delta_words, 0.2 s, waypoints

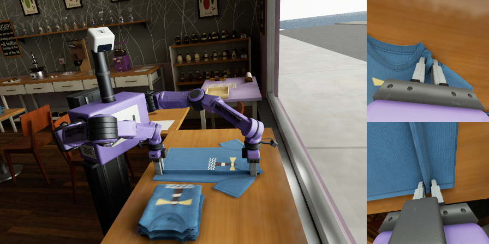R -186 629 1034, 1 100 0, -21 0 -98, 20. L 239 630 945, 1 100 0, -20 0 -98, 19. Base. Camera 1444, -4 35 93, 99 11 0

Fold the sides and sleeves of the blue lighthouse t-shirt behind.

R right 1 down 2 cw 1 close 4 L down 2 ccw 1 tipleft 1 close 4 B500500500
